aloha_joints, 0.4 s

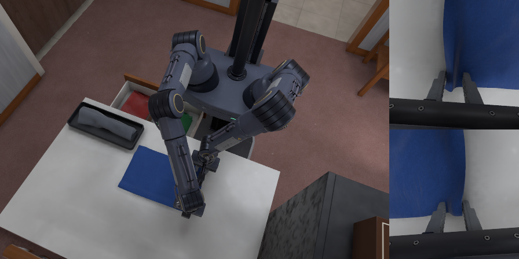R joints -13 82 12 54 -38 60 -142, 576 10 814, -5 -4 -100, -4 100 -4, 28. L joints -20 65 4 106 -60 25 82, 402 3 814, 5 -4 -100, 4 -100 5, 28. Torso joints 590. Base. Camera 808 71 1940, -45 -13 -88, -36 93 5
[-0.345, 1.127, 0.078, 1.850, -1.046, 0.438, 1.430, 0.26, -0.223, 1.432, 0.205, 0.943, -0.664, 1.050, -2.487, 0.26, 0.590, 0.000, 0.000, 0.000]

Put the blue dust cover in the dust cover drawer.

[-0.356, 1.139, 0.083, 1.835, -1.038, 0.452, 1.433, 0.20, -0.216, 1.426, 0.203, 0.952, -0.665, 1.047, -2.490, 0.19, 0.590, 0.000, 0.000, 0.000]
